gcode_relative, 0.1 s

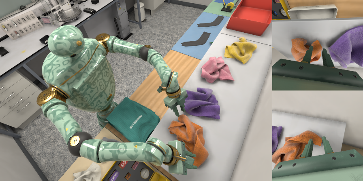R 755 -191 409, 69 26 -67, 34 -94 -1, 32. L 644 14 387, 42 -20 -89, 43 90 0, 32. Base. Camera 647 -320 1054, -34 45 -82, 88 45 -12

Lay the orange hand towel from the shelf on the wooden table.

T1 G91 G1 X4.2 Y1.7 Z-13.1 A0.2 B-0.3 C0.2 S31.8
T2 G91 G1 X4.3 Y-4.6 Z-6.1 A0.0 B0.2 C-0.9 S31.8
